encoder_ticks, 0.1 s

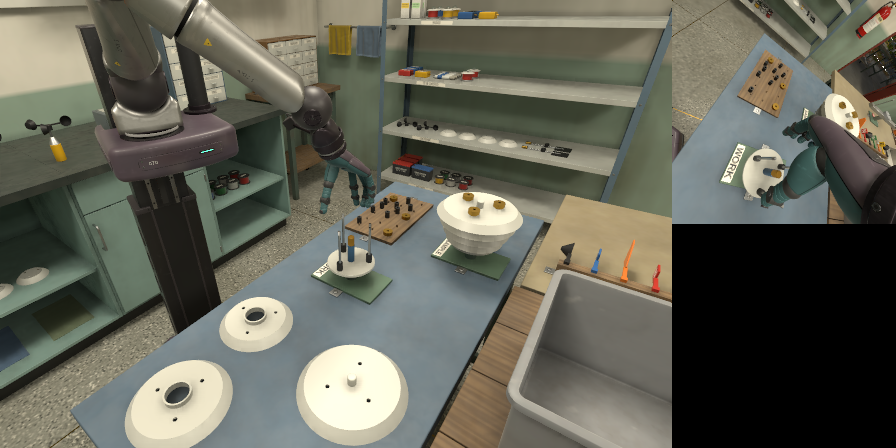R joints 9 54 52 106 -38 26 -40, 418 286 183, 8 -18 -98, -10 98 -19, 94, tips 15 -8 124, 21 99 126, 4 103 125, -12 100 122, -28 93 107. Torso joints 832. Base. Camera 1017 -152 577, -70 49 -51, 59 81 -3
2146,2662,2638,3250,1618,2343,1592,94,15,-8,124,21,99,126,4,103,125,-12,100,122,-28,93,107,832,0,0,2048

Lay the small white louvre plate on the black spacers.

2176,2656,2641,3249,1628,2346,1592,72,15,5,124,21,92,125,4,90,125,-12,89,121,-27,87,109,832,0,0,2048
